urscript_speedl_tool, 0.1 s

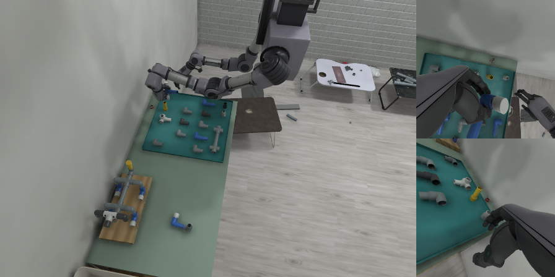R -127 1349 1388, 0 100 0, -89 0 -46, 62, tips 15 8 124, 24 85 125, 5 86 125, -11 40 66, -27 38 59. L -210 1180 1171, 55 51 66, 56 -81 16, 26, tips 9 -27 123, 22 -65 125, 5 -71 127, -12 -43 55, -28 -41 51. Base. Camera 1428, 2 82 57, 100 -3 0

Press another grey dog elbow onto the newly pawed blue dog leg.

speedl(in_tool([0.000, 0.000, 0.000, 0.00, 0.00, 0.00]), a=5) # right
rq_move(89) # right
set_thumb([0.000, 0.000, 0.000]) # right
set_index([0.000, 0.000, 0.000]) # right
set_middle([0.000, 0.000, 0.000]) # right
set_ring([0.000, 0.000, 0.000]) # right
set_little([0.000, 0.000, 0.000]) # right
speedl(in_tool([0.000, 0.000, 0.000, 0.00, 0.00, 0.00]), a=5) # left
rq_move(226) # left
set_thumb([0.000, 0.000, 0.000]) # left
set_index([0.000, 0.000, 0.000]) # left
set_middle([0.000, 0.000, 0.000]) # left
set_ring([0.000, 0.000, 0.000]) # left
set_little([0.000, 0.000, 0.000]) # left
set_base([-0.142, 0.135, 0.51])
